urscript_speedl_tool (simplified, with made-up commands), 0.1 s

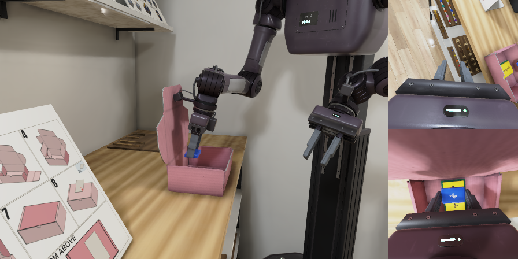R 0 248 877, -23 97 6, 20 -1 98, 57. L 291 204 682, -53 77 -35, -74 -22 63, 32. Base. Camera 1137, 0 20 98, 100 -2 0

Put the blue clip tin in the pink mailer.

right: speedl(in_tool([-0.033, 0.002, 0.127, 0.00, 0.00, 0.00]), a=5)
right: rq_move(146)
left: speedl(in_tool([0.000, 0.000, 0.000, 0.00, 0.00, 0.00]), a=5)
left: rq_move(181)
set_base([0.000, 0.000, 0.00])
